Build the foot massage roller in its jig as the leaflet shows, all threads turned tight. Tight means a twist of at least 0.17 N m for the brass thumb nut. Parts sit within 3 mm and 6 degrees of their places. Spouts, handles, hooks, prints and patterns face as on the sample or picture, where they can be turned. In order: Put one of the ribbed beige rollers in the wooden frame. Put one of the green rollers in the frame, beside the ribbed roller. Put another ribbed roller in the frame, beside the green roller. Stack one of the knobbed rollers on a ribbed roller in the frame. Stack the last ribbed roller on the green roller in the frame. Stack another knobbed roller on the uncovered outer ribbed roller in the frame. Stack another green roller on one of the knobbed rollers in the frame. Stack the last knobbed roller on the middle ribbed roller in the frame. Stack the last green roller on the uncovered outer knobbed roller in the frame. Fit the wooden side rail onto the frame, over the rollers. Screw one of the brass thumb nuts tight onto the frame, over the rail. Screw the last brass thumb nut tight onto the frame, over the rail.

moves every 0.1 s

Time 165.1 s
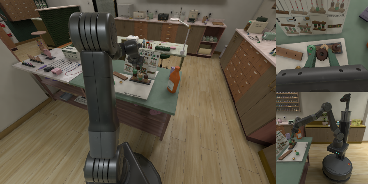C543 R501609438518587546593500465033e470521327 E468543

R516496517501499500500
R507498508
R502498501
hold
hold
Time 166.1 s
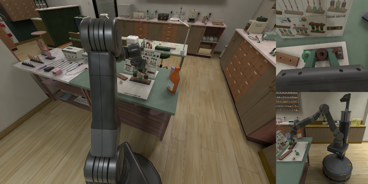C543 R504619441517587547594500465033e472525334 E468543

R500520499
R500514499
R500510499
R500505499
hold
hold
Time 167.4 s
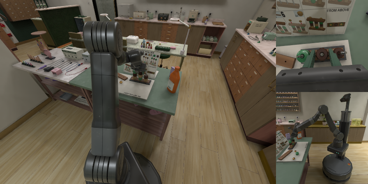C543 R504625441518586547594500465039e473527337 E468543

R496488488
R492480479
R487474471
R477476470500500500510
R466484474
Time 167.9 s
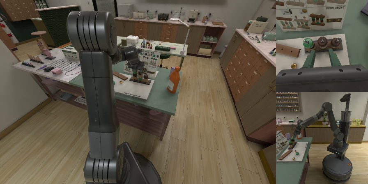C543 R498615430518586547594500465039e470519324 E468543

R459497484
R455508494
R454516501
R454518503
R455518503
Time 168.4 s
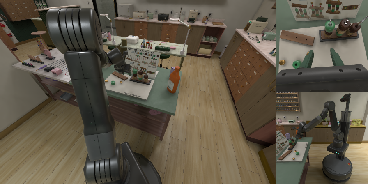C543 R474620427518586547594500465049e461519322 E468543

R455518502
R455518503
R456517503
R462515502
R471511501
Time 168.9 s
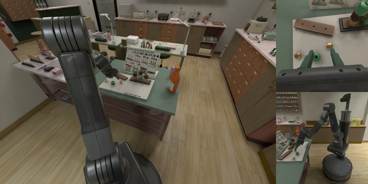C543 R450630428518586547594499465049e451524329 E468543

R483506501
R493501500
hold
hold
hold
hold
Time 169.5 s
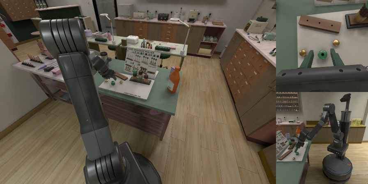C543 R446631429518586547594500465049e448525330 E468543

R501510499
R500521499
R500525499
R500521498500500500460
R500513498500500500460
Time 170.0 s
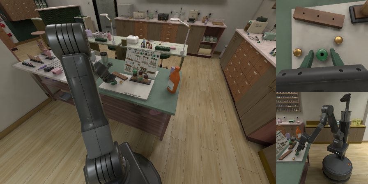C543 R446642428518587547594500465049e447528335 E468543

R500505499500500500460
hold
hold
R500499499500500500466
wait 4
R500488499
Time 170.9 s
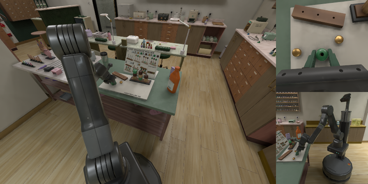C543 R446642428518587547594499465033e447529336 E468543

R502477500
R510467501
R521462502
R533465502
R540472503
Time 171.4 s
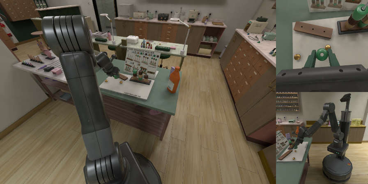C543 R454626429517587547594500465033e453523328 E468543

R544475504
R544475505
R544476504
R544476504
R545478504
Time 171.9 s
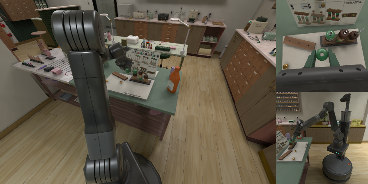C543 R481612433517587547594500465033e463520324 E468543

R546481504
R547485504
R548489504
R548495505
R546500505
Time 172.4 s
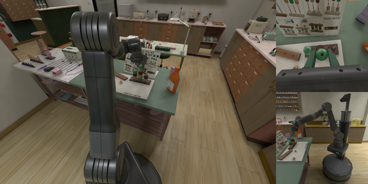C543 R507607436517587547594500465033e472520326 E468543

R536503503
R524504501
R512502500
hold
hold
hold
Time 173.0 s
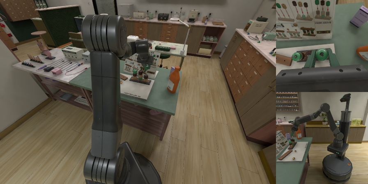C543 R516609437518587547594500465033e477522329 E468543

R499505498
R499512498
R499520499
R500524499
R500524499
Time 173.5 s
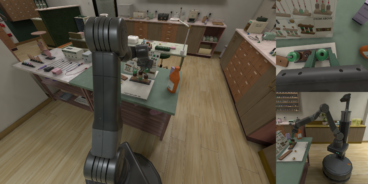C543 R516617437518587547594500465033e477524332 E468543

R500519499
R499514499
R499509498
R500504499
hold
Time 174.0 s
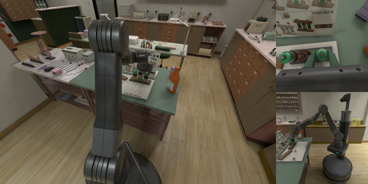C543 R516624437518586547594500465033e478526335 E468543

hold
R500502499500500500510
R500502499500500500507
hold
hold
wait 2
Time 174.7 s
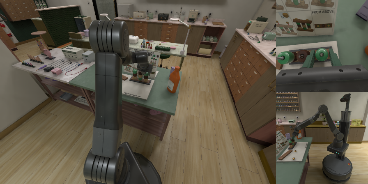C543 R516625437518587547594500465040e478526335 E468543

R498494495500502500500
R496487488499506501500
R493477479497510502500
R491468472496514502500
R487463470496519502518
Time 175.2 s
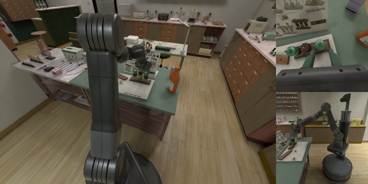C543 R513614427523589539586500449040e475521327 E468543

R482463471495524503500
R474472484494528505500
R466487503494531507500
R461503518494532508500
R461514525495531508500
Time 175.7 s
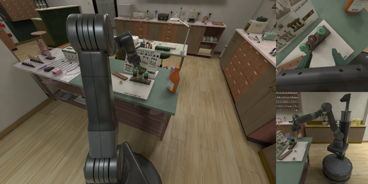C543 R496607427528595515546501411058e468522328 E468543

R462519526496530508500
R463522525497530508500
R463523525499530508500
R463524526500529508500
R464524526501529508500
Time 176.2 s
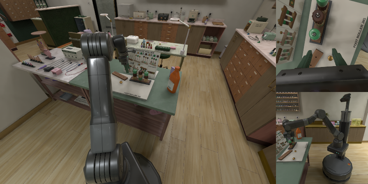C543 R478618440518598499497500400058e461538350 E468543

R464524526502529509500
R464523526503529509500
R465523526503529508500
R469521523503525506500
R476515518503519504500
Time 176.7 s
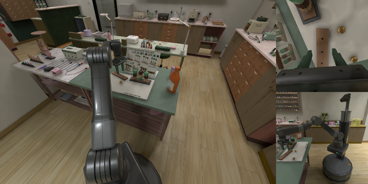C543 R458632455502600498444500417058e455555364 E468543

R486508511503512503500
hold
R499500499
hold
hold
R500508499
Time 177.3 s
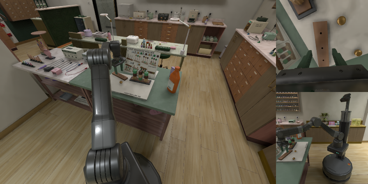C543 R455634457500600500438500422058e454558366 E468543

R500518498
R500522498
R500519498500500500460
R500511498500500500460
R499503499501500500460
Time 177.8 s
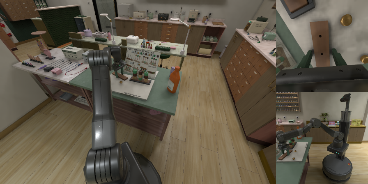C543 R456644456500600500438500422058e454560367 E468543

hold
R500499499500500500460
R500499499500500500490
R500499499500500500490
R500499499500500500490
hold
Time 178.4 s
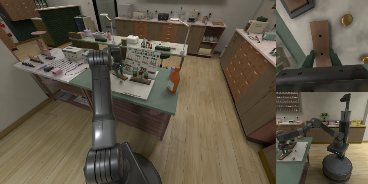C543 R455644456500600500438500422042e454560367 E468543

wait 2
R500487499
R500474499500499500500
R500459499500497500500
R501450498500496500500
R505446497500495500500
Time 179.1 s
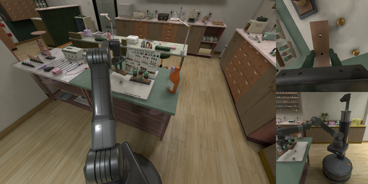C543 R456628456500600500441500419042e454556364 E468543

R511447495500495500500
R521454491500494500500
R531462487500493500500
R540476484500493500500
R547489482500493500500
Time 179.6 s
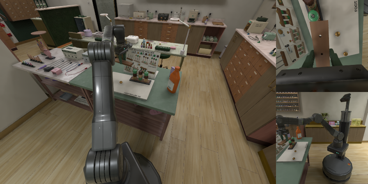C543 R469606451500600500451500413042e461548359 E468543

R550499481500493500500
R549504480500493499500
R548507481500493499500
R546508482500494500500
R538507485500495500500
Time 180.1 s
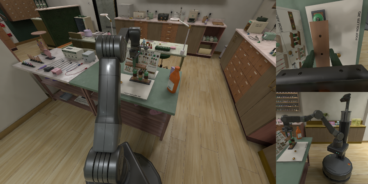C543 R496609442500600500463500407042e474540352 E468543

R526504489500496499500
R513501494
R504500497
hold
hold
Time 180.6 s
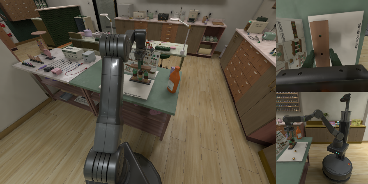C543 R503611439500600500466500406042e477539351 E468543

R499503499
R499509499
R500512499
R500512499
R500511499
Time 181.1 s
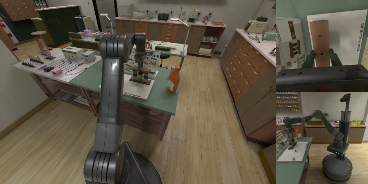C543 R503616439500600499466500406042e477540352 E468543

R499509499
R499505499
hold
hold
R500502499500500501510
R500502499500500501509
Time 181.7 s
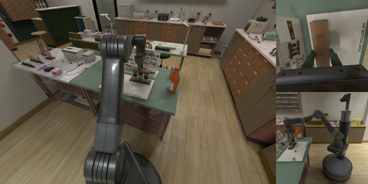C543 R503618439500600500466500406042e477540352 E468543

hold
hold
R499491498500499500500
R499479498500497500500
R493468499501494500489
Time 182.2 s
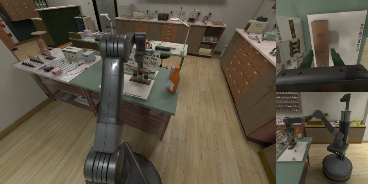C543 R503615439500600500468499405051e477540352 E468543

R483460499501490500500
R469465498500487500500
R456481497500486500500
R448499497500485500500
R448511497500485500500
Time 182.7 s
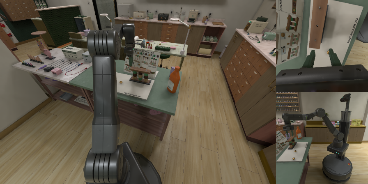C543 R482603438500600500494500400040e469535347 E468543

R450520497500485500500
R451525497500486500500
R452526497500486500500
R453527497500486500500
R453528497500486500500
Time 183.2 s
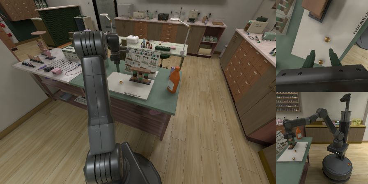C543 R458616437501600500519500402040e457536347 E468543

R453529497500486501500
R454529497500486501500
R454528497501486500500
R459524497501488500500
R469519498500491500500
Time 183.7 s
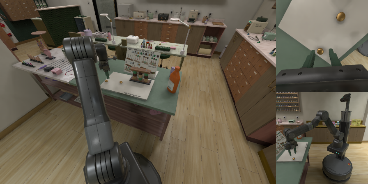C543 R432633436501600500545500411040e445541350 E468543

R482511499500494501500
R492504499
hold
hold
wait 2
R501507499
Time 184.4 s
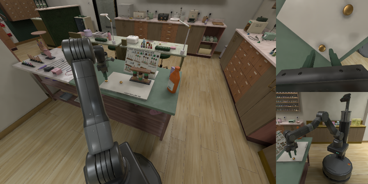C543 R429635436500600500548500412040e442543351 E468543

R501516499
R500520499
R500517498500500500460
R500510498
R500503499
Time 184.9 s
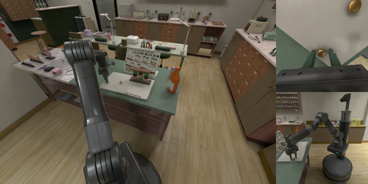C543 R429644436500600500548500412027e441545353 E468543

hold
hold
hold
R500488499500498500500
R502476500500495500500
R512465501501491500500
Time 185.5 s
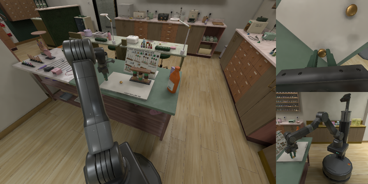C543 R430637436500600500553500415023e442544351 E468543

R524461502500487500500
R534463503500485500500
R541469504500484500500
R544472504500483500500
R545473504500483499500
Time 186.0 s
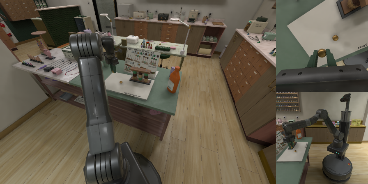C543 R450619439499600500575500434023e452538349 E468543

R545474504500483499500
R546475504500483500500
R548480505500483500500
R549485505500482500500
R549492505500482500500
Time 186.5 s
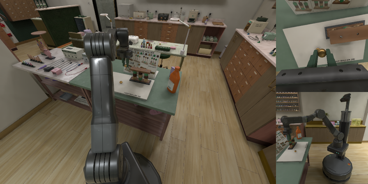C543 R476609442499600500593500463023e464538350 E468543

R548498504500483499500
R538503503501486499500
R526505502501490500500
R513503500
R504500499
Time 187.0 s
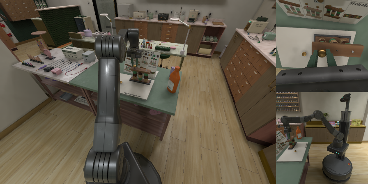C543 R491611443500600500598500480023e472541353 E468543

hold
hold
R499502499
R499505499
R499506499
R500505499500503500500
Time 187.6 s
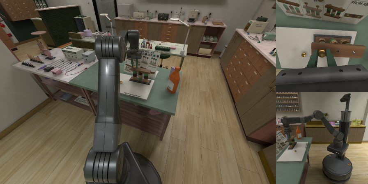C543 R491612443500600500598500480023e472541353 E468543

R500503499500522500500
R500501498500542500500
R499501498500551500500
R499501499500553500500
R499501499500553500500
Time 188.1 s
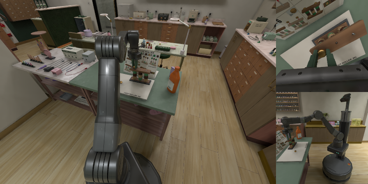C543 R491613444500600500569500427023e472541354 E468543

R499501499500553500500
R499501499500553500500
R499501499500553500500
R499501499500553500500
R499501499500553500500
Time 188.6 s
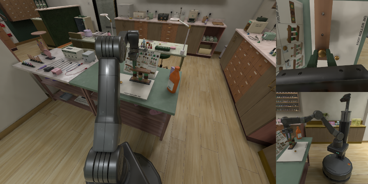C543 R491613444500600500477500403023e472541354 E468543

R499501499500554500500
R499501499500554500500
R499501499500553500500
R499501499500553500500
R499501499500553500500
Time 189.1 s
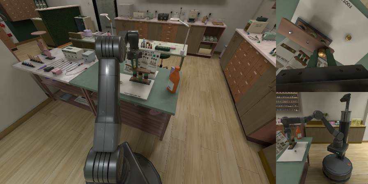C543 R491613444500600500406500466023e472541354 E468543

R499501499500553500500
R499501499500553500500
R499501499500553500500
R500501499500553500500
R500500499500554500500
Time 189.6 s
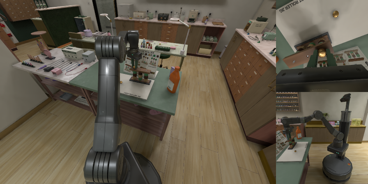C543 R491613444500600500420500560023e472541354 E468543

R500500499500554500500
R500500499500553500500
R500500499500553500500
R500500499500553500500
R500500499500552500500
